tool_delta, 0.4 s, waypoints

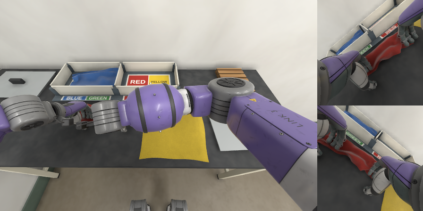R -136 453 232, 0 100 -9, -4 9 100, 38, tips 15 20 124, 21 74 125, 4 73 125, -12 74 122. L -298 453 241, 0 100 -9, -6 -9 -99, 38, tips 15 -21 124, 21 -74 126, 4 -74 125, -13 -73 121. Base. Head 0 54. Camera 471, 0 81 58, 100 0 0

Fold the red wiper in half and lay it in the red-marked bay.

R500497502501500500498t500500500i500495499m500500500r500500500 L499508503499500500498t500500500i499504499m500501500r500500500 B500500500
